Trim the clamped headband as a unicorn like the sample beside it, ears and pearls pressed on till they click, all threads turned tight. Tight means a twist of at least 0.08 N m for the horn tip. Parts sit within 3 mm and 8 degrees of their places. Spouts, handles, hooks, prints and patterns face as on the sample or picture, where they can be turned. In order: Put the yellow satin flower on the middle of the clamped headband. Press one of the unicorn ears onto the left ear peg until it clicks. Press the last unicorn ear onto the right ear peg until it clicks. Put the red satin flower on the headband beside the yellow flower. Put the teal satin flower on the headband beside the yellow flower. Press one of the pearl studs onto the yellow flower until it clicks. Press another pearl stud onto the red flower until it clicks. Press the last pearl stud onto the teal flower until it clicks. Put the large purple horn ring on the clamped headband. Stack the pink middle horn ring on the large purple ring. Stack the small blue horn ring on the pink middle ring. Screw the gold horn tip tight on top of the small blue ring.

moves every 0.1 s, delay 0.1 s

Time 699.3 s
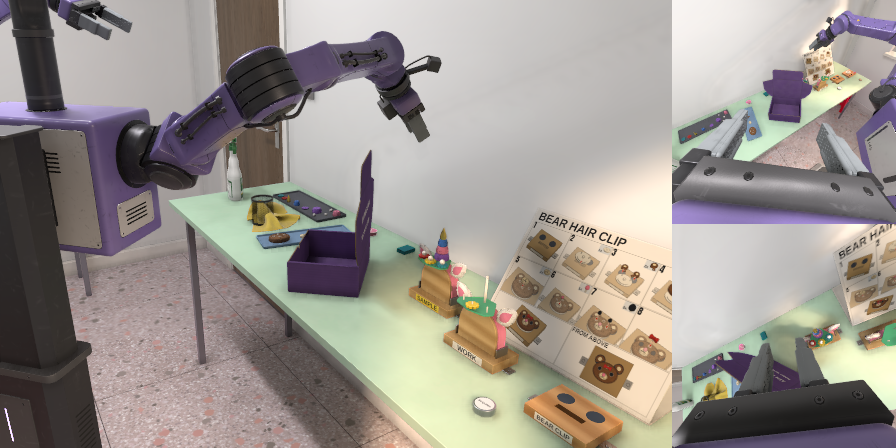C519 R546549549545575548538533414032e476514453 L366498604588547496487515402094e260519569

B542501537
L499502505 B550502545
R499500502 B557502553
B563503561
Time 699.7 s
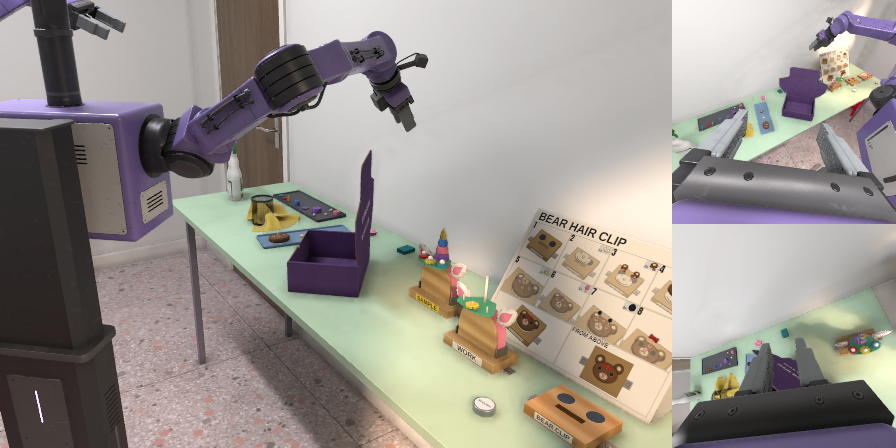C519 R541549585539575553547533418032e483514482 L358498620588547505498515401094e255520573

R498499502 B568504566
B571504571
R498500503 B573505573
B574505573
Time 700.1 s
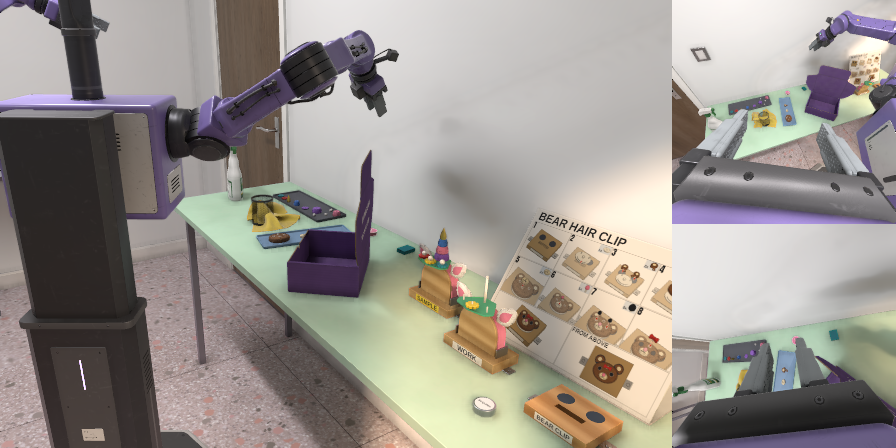C519 R528549635530575558559533427032e487514530 L341498640586547519514515402094e247520578

B573505573
B571505569
B567504567
B562504561
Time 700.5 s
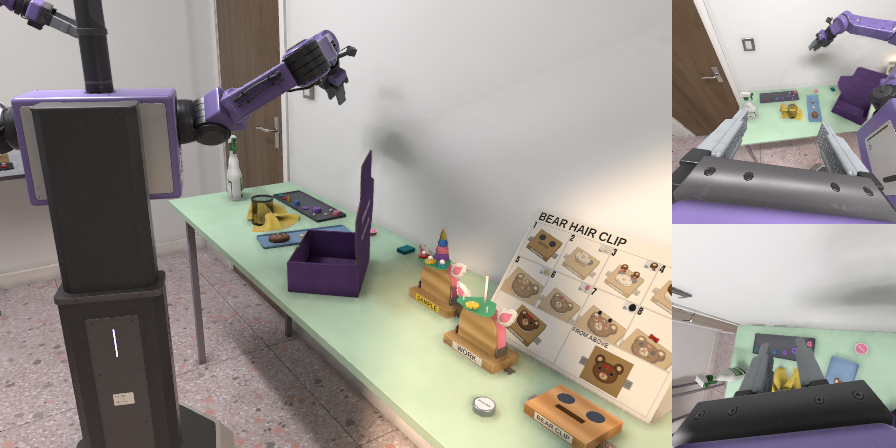C519 R495550703516575564575533442032e481514584 L312498665580547538536515408094e236520582

B556503555
B549503548
R501498497 B540502538
B531501530
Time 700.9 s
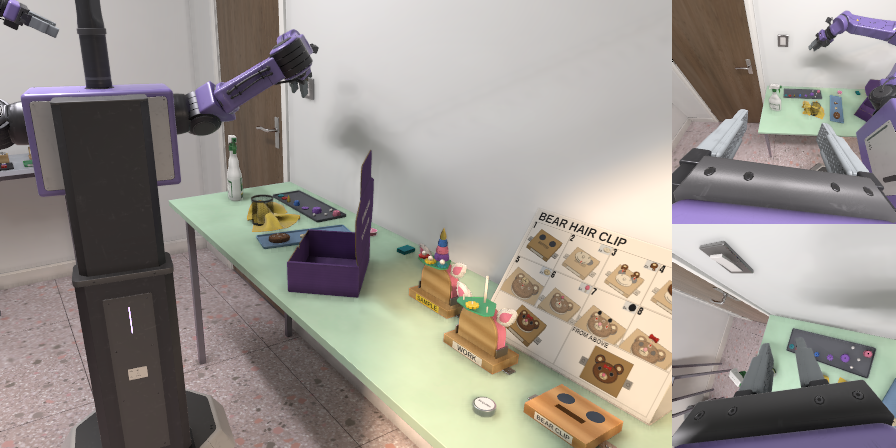C519 R463550745506576565583532455032e468514625 L289498677572547551550515415094e227520583

R503498496 B521501519
L503498497 B511501510
R504499496
hold
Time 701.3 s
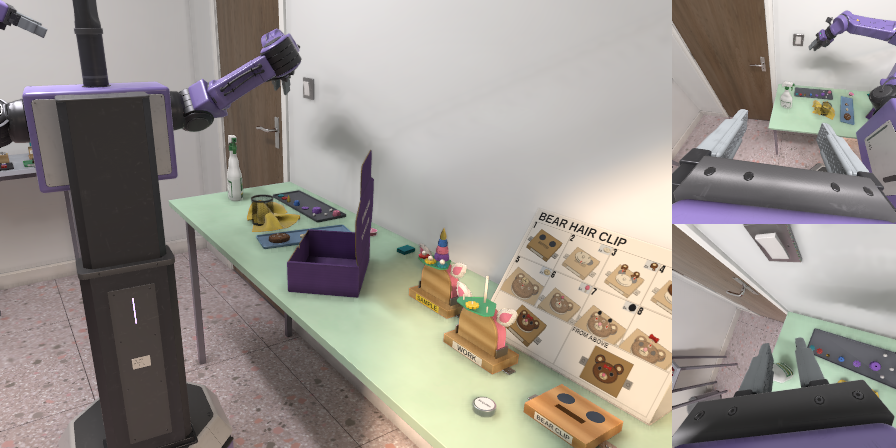C519 R449549760502576565586532460032e462514641 L278499682569547555556514418094e224520583

L502499498
hold
hold
hold
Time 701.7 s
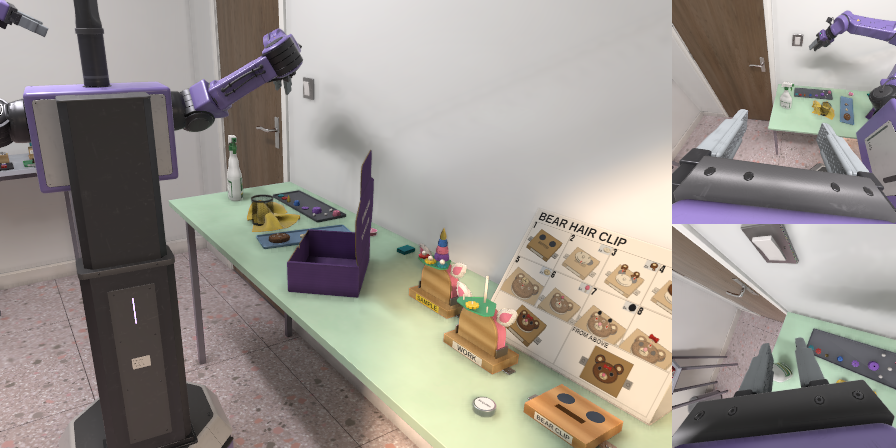C519 R450549759502575566586533460032e462514640 L280498681569547555556515418094e224519583

hold
hold
hold
hold
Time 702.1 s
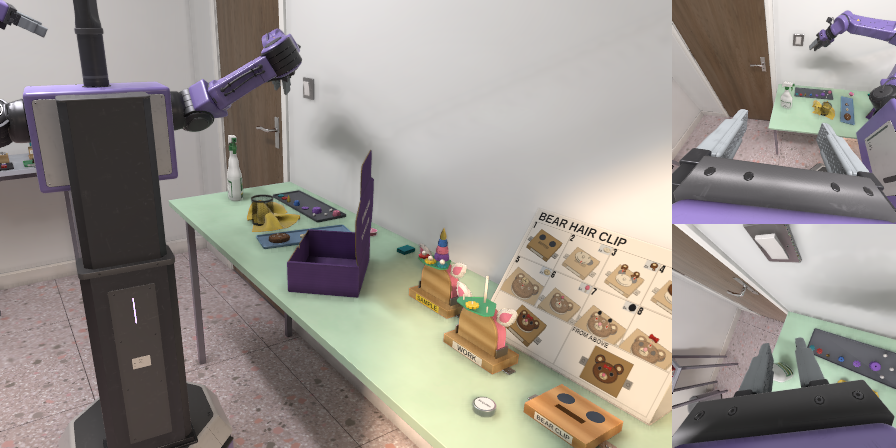C519 R449549759501575566586533461032e462514641 L279498681569547555556515418094e224520583

hold
R499509500500500499500 B500500500
R499519499499499498500
R499536499499499497500
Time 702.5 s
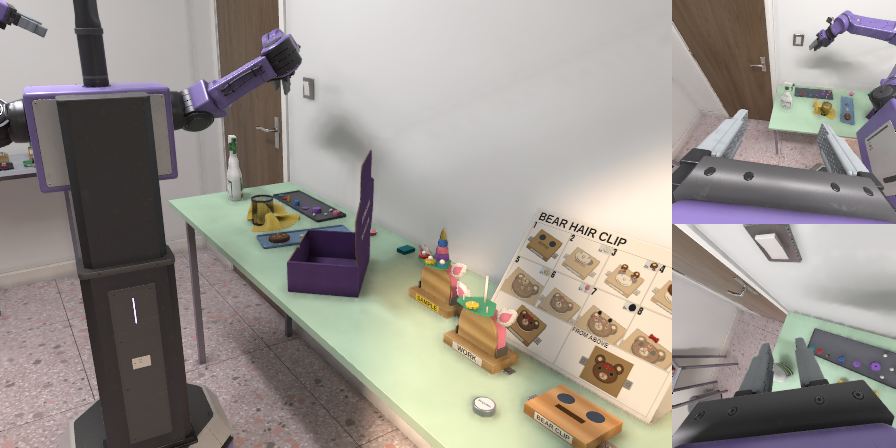C519 R449549759501575566586533461032e462514641 L279498681569547555556515418094e224519583

R498550499498498495500e502503503
R498561499498498494500e501503506
R497567498497497493500e501502509
R497569498498497493500e501504514
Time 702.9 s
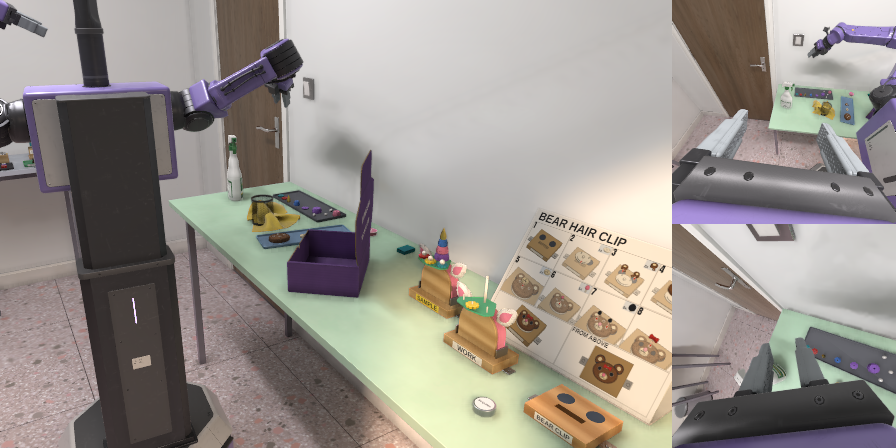C519 R449564759504576564588528462032e462516642 L279498681569547556556515418094e224519583

R496569498498497493500e501505518
R497569498498497493500e501507523
R497569498497497494500e502511525
R497569498497497494500e504517527
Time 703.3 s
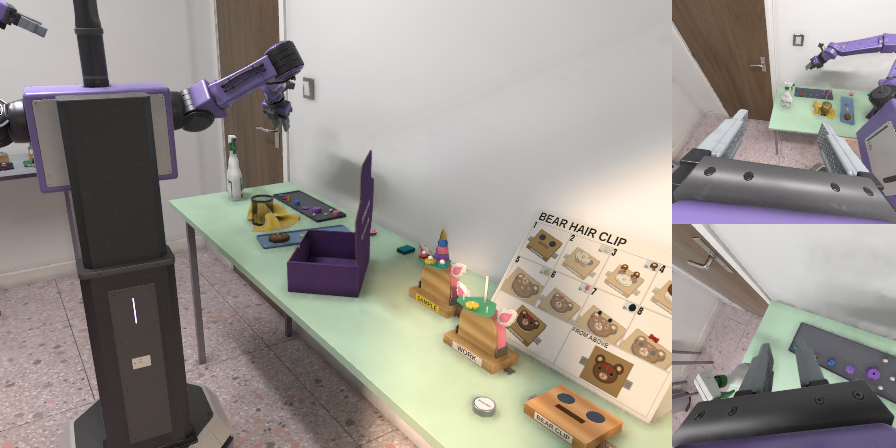C519 R448586759508577563591520464032e463517647 L279498681569547556556515418094e224520583

R497569497497498494500e504522528
R497569498498498493500e505527529
R497569498498498493500e504531529
R497569498498497493500e503535529
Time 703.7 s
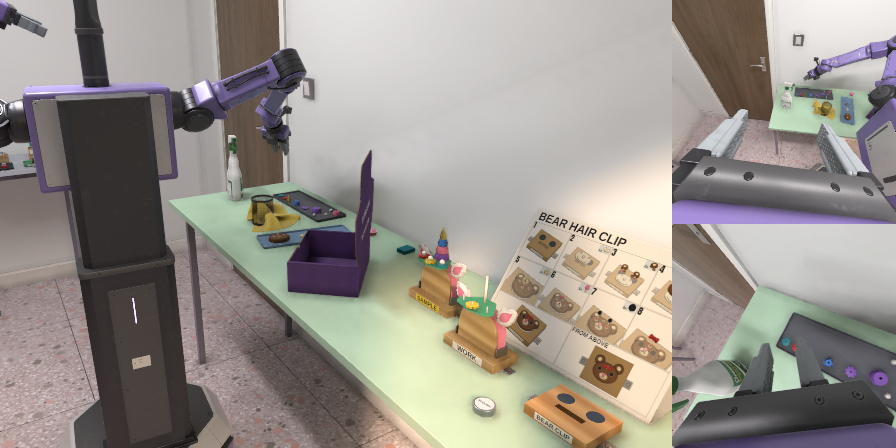C519 R447606758511579561593513466032e464524656 L279498681569547556556515418094e224520583

R497568498498497493500e501538529
R498564500498497493500e499537527
R500556504
R502543507499499496500
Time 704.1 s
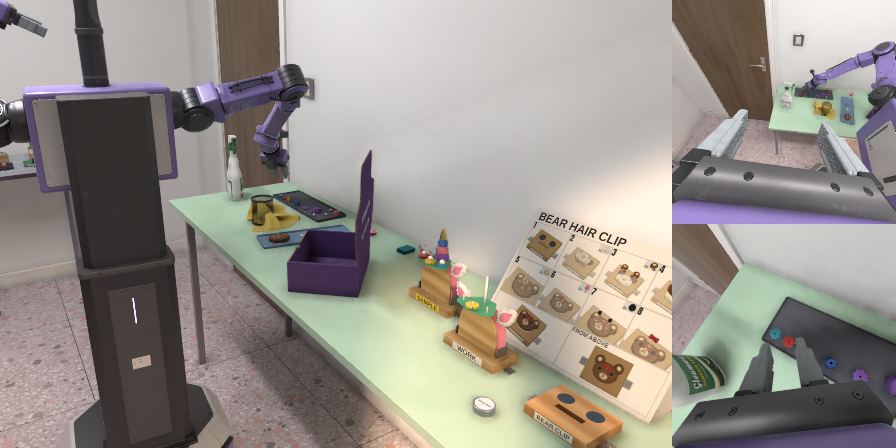C519 R446632758516579559595504469032e465536666 L279498681569547556556515418094e224519583

R502530509
R502516507
hold
hold
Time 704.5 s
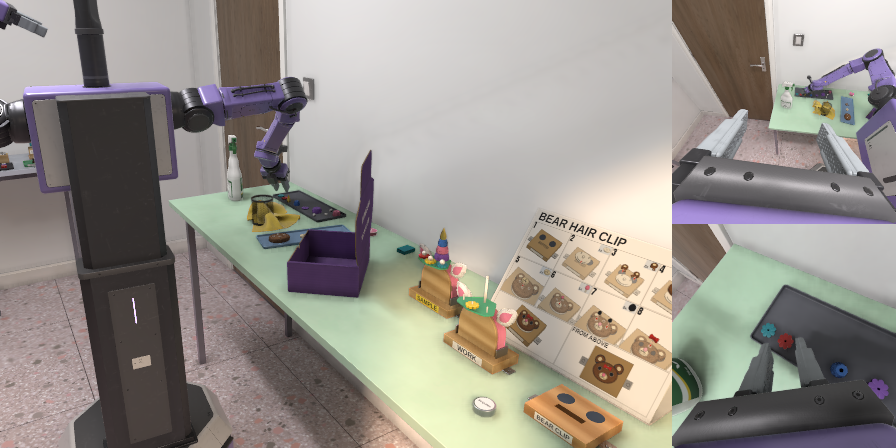C519 R447644760518579558595501470032e464545671 L279498681569547556556515418094e224520583

hold
R501506505
R503513510500499500500
R505520514
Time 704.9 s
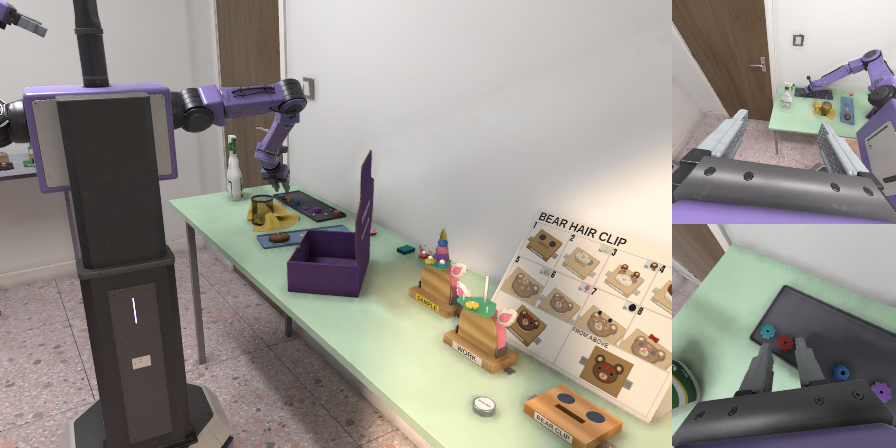C519 R447645761518579559595500470032e463545672 L279498681569547556556515418094e224520583

R505521515500499501500
R505519513
R503514511
R502508507
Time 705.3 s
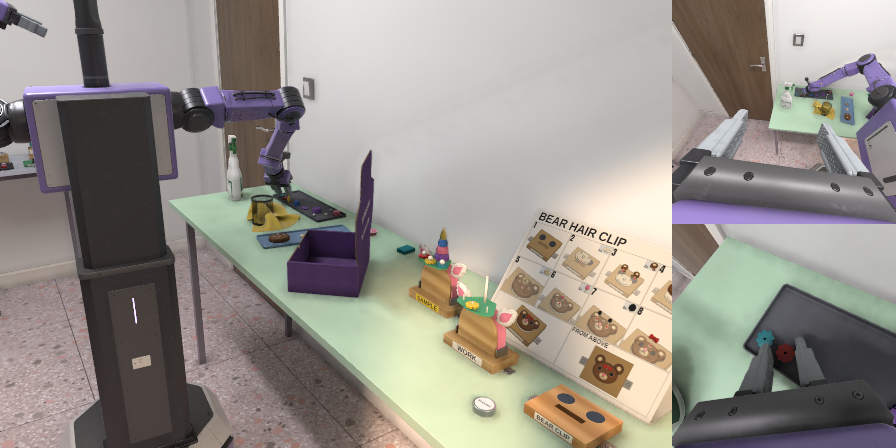C519 R448652766517579559596501471032e462551675 L279498681569547555556515418094e224520583

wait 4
R500501500
hold
hold
R500502500500500500492
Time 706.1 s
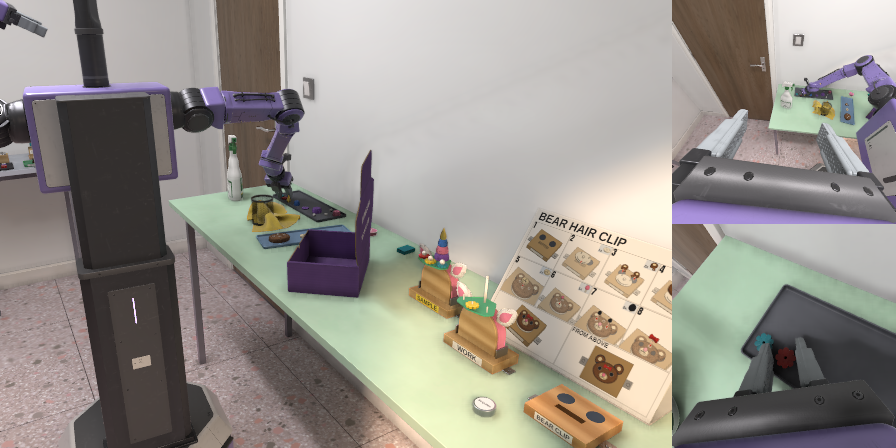C519 R449653767517579559596501471032e461553676 L279498681569547556556515418094e224520583

hold
hold
hold
hold
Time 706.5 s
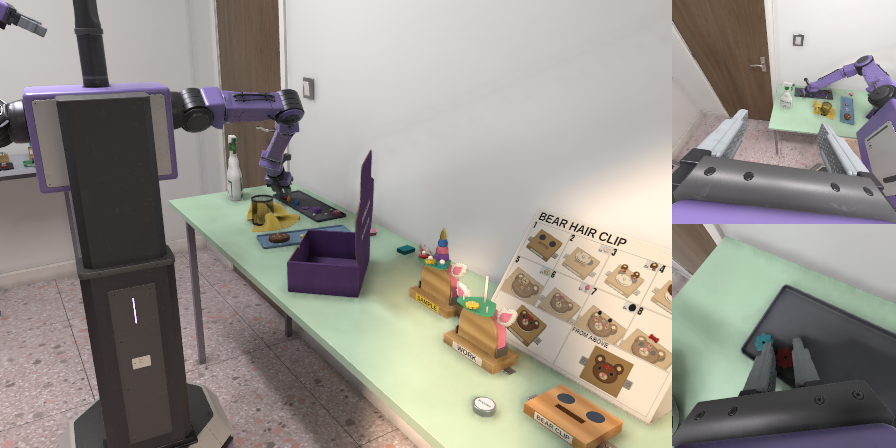C519 R449653767517579559596501471025e461553676 L279498681569547556556515418094e224520583

hold
R499493500
R500484500
R502469499500501500500
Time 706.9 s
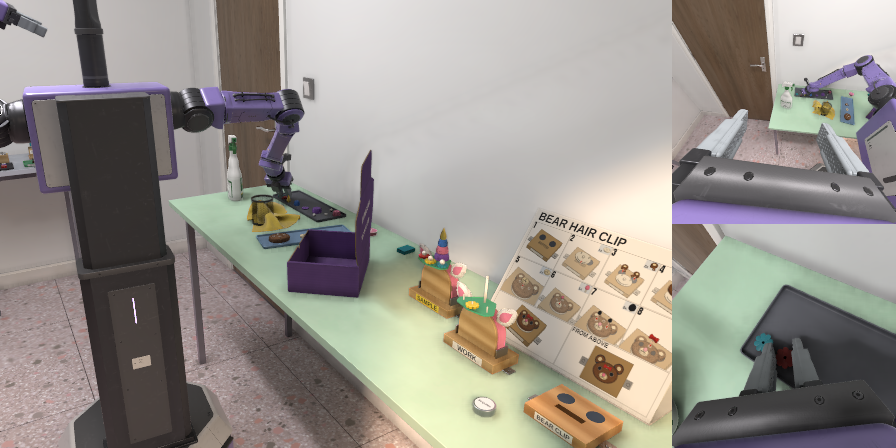C519 R449653767517579559596501471024e461553676 L279498681569547556556515418094e224520583

R506458496501503500500
R510449490501508500500e507465482
R516444485500512500500e507462478
R519441482500515500500e505460476
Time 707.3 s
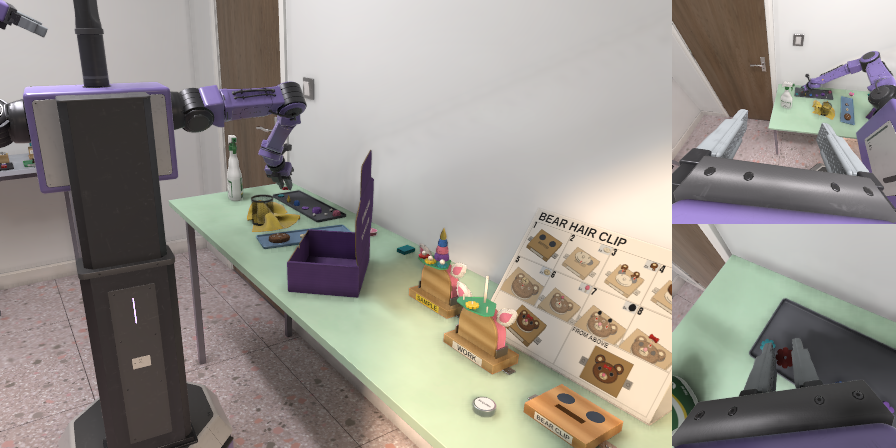C519 R450641766519579559595501468024e463546672 L279498681569547555556515418094e224520583

R521439482499516500500
R521439481500516500500
R521438480500517500500
R521439480500517500500e498467472
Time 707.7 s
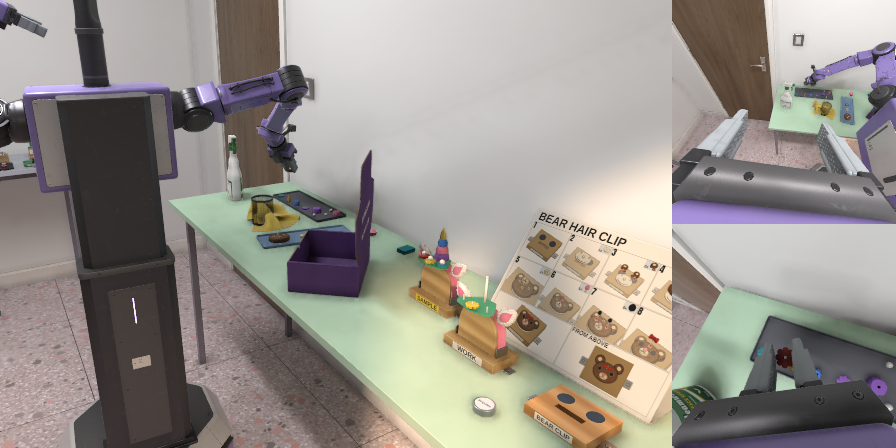C519 R457622760529579555588501452024e465533664 L279498681569547555556515418094e224520583

R522439480499517500500e496468473
R522439480499516500500e494469474
R521438480499516500500e493472474
R521438480500517500500e492474475
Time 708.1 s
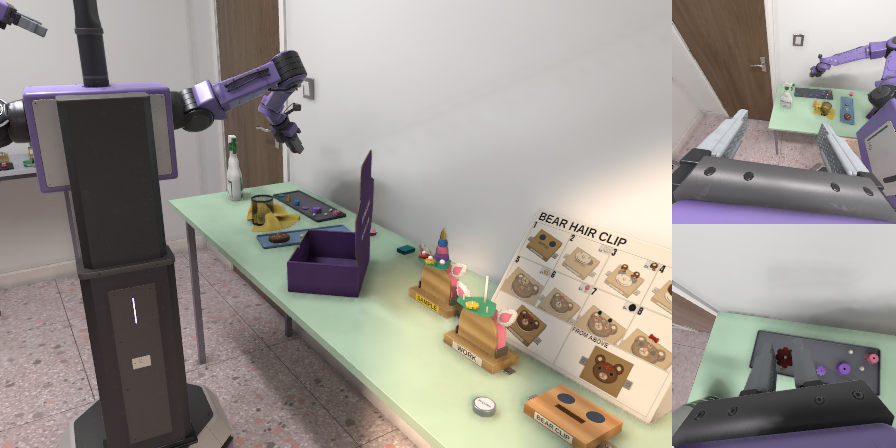C519 R464602754538579548578501437024e464523654 L279498681569547555556515418094e224519583

R521438480500517500500e491476477
R521438480500517500500e490477479
R521439480500516500500
R520442481500516500500e493487483
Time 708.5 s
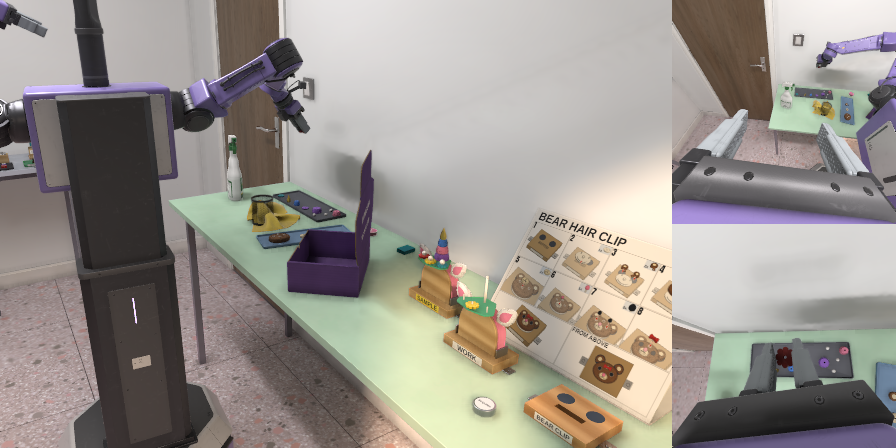C519 R470584748545579542566501425024e461515646 L279498681569547555556515418094e224519583

R518447482500514500500e498496486
R514458486500512500500e502503491
R511470490500508500500e502503495
R506484494499505500500
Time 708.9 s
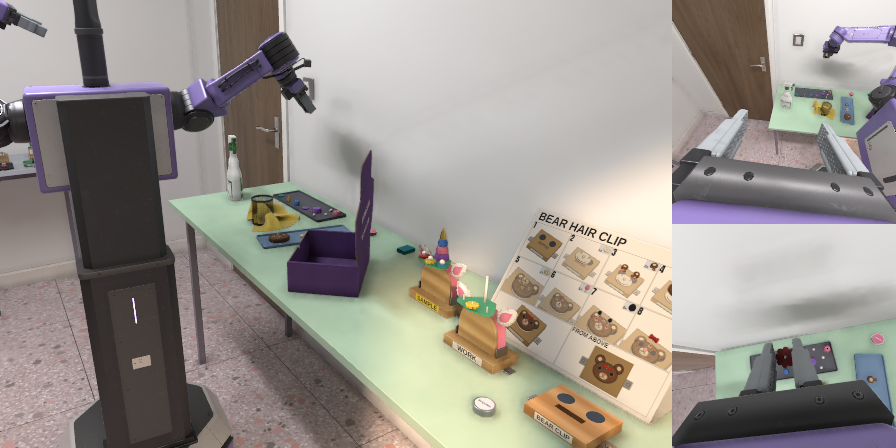C519 R476563741552579533551502414024e460512641 L279498681569547555556515418094e224520583

hold
hold
hold
hold
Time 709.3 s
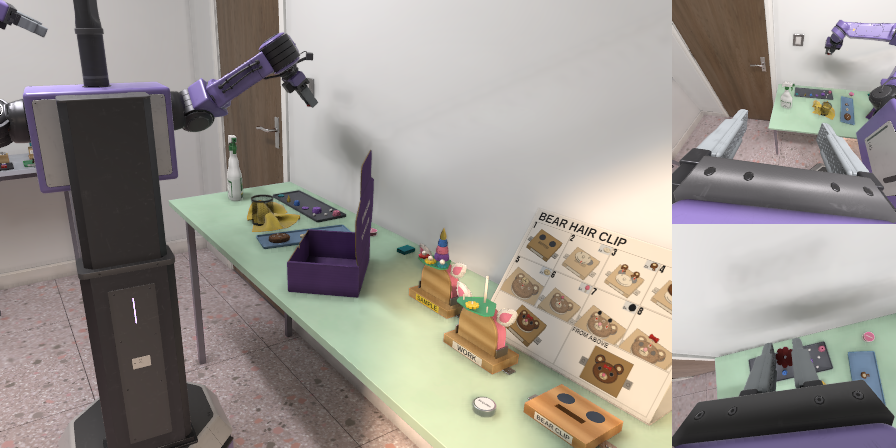C519 R478559740554579530547501412024e460512640 L279498681569547555556515418094e224520583

hold
B495500496
B487500488
B476500478
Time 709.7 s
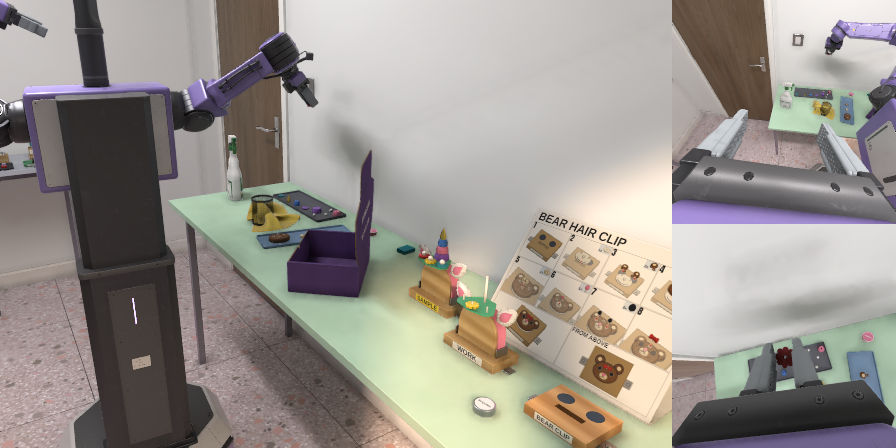C519 R479560738554579529547500412024e460512640 L280498681569547555555514418094e224520583

R503499496 B466501469
R504499495 L504498495 B457501461
B449502454
R501499498501500500500 L502499498 B442503448
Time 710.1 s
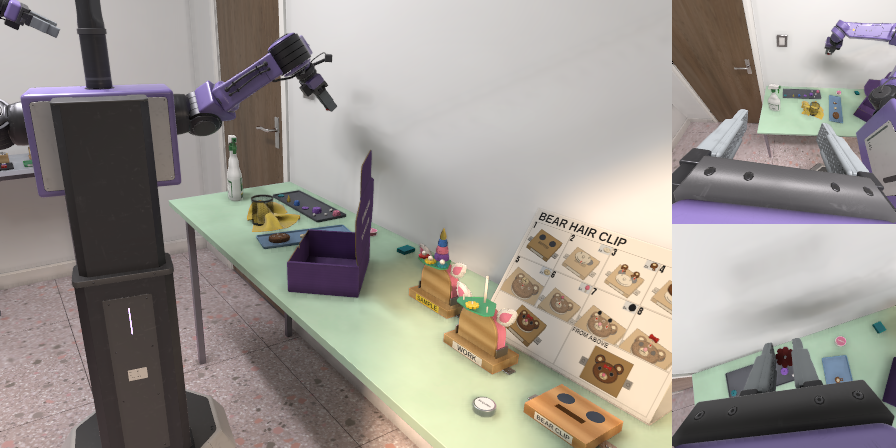C519 R495560717556579525540500408024e469512619 L292498676573547549549515414094e229520583

R500499498 B436503441
B432504438
R501499497 B428504435
B426505432
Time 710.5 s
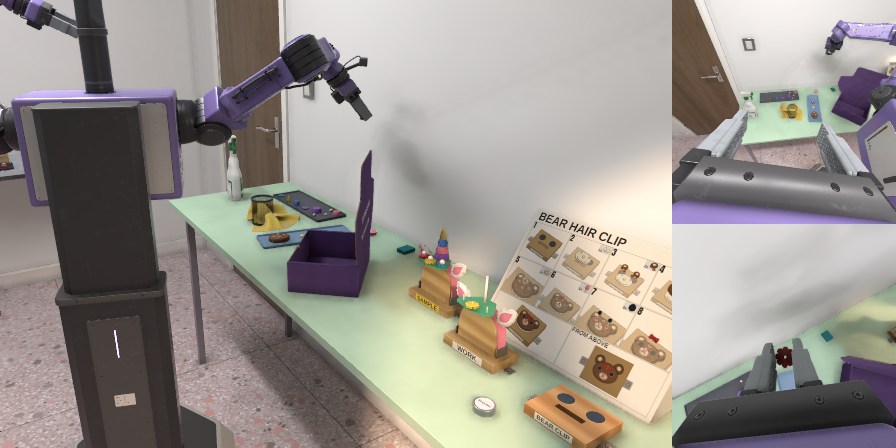C519 R526560662560579514522501402024e481512577 L319498659581547535532515406094e238519579

L499500499 B426505432
B427505433
B430504437
B434504441
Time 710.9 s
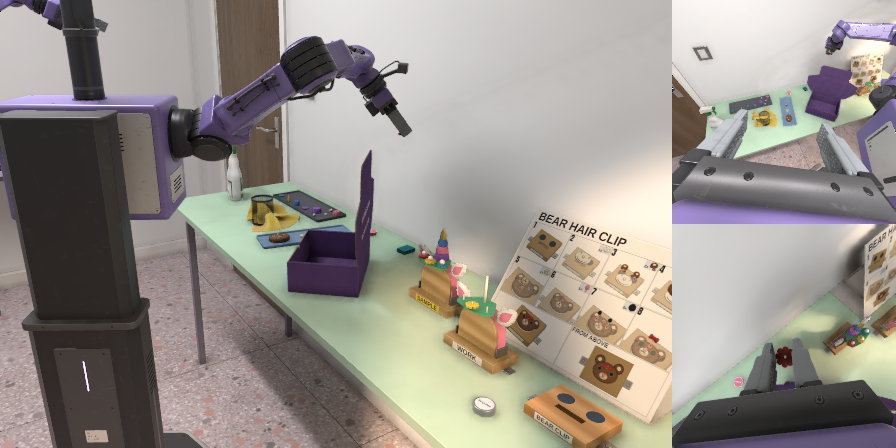C519 R548560599561579503503501400024e487512524 L344498636586547519513515402094e249519574

L498500501 B439503444
B446503450
R499500502 B454502458
B462502465
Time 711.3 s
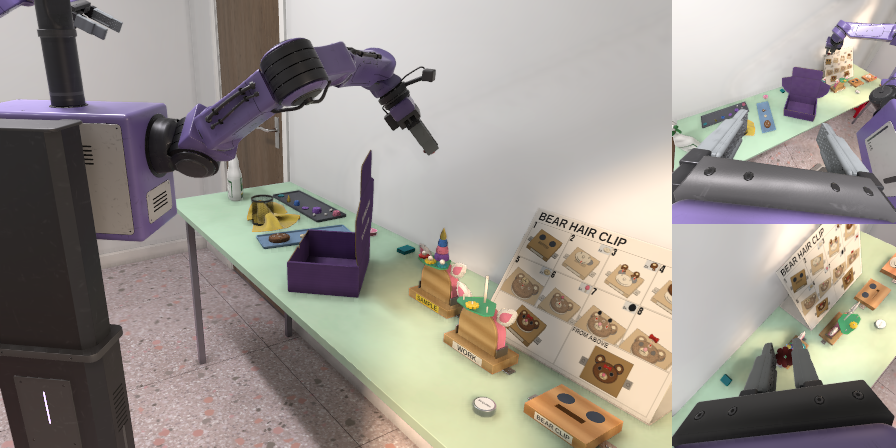C519 R555559546561579494488502401024e483512481 L359498614588547506498515401094e256519568

R499500504 B471501475
R499500504 L498501503 B481501484
R499500505 L498501503
hold
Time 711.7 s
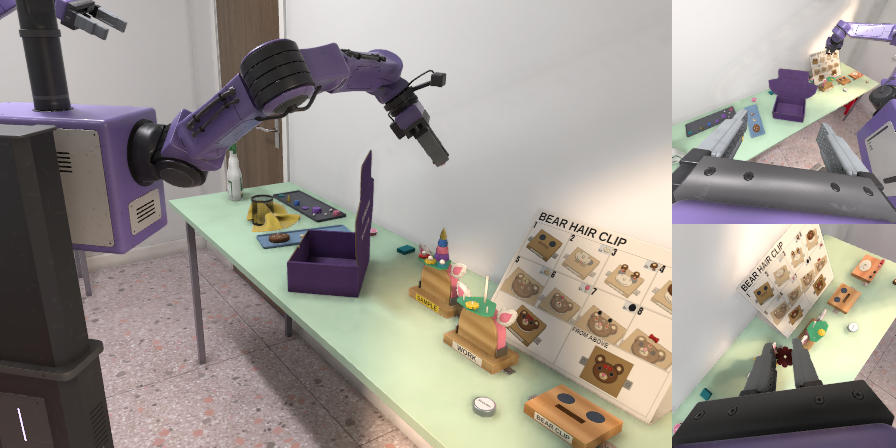C519 R556559524561579490481502402024e479512459 L364498603588547500492515401094e260519564

hold
hold
hold
hold
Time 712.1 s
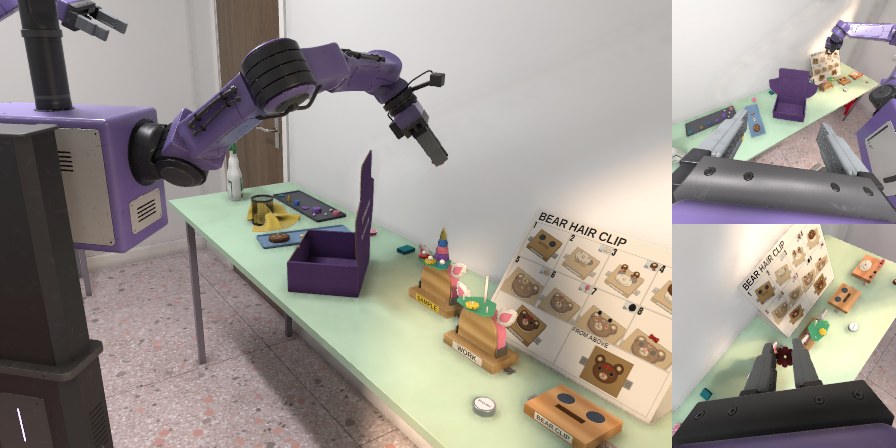C519 R556560526561579489482501402024e479512459 L364498606588547500492514401094e259520563

hold
hold
hold
hold
